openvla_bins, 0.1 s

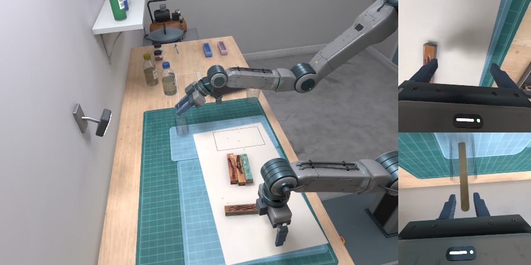R -83 -97 1147, -74 57 36, 14 65 -75, 36. L 206 261 801, 8 75 66, 20 63 -75, 110. Camera 1714, -7 -75 -66

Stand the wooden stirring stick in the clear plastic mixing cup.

128 128 128 128 128 128 83 128 128 128 128 128 128 255
